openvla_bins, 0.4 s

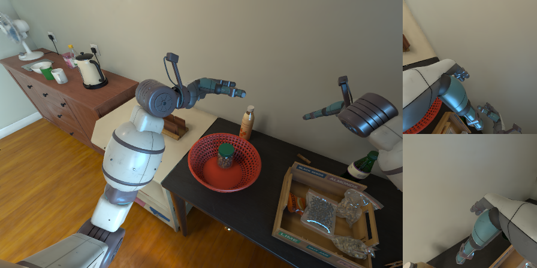R 457 -76 682, -20 5 98, 96 -19 21, 119, tips 21 -14 152, 30 130 154, 6 130 155. L 105 -139 577, 100 7 6, 3 37 -93, 119, tips 21 13 152, 30 -130 154, 6 -130 154. Base. Head 12 44. Camera 1528, 0 -72 -69

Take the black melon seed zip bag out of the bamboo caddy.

128 128 128 128 128 128 255 128 128 128 128 128 128 128 128 128 128 128 128 128 128 128 255 128 128 128 128 128 128 128 128 128 127 141 114 128 128
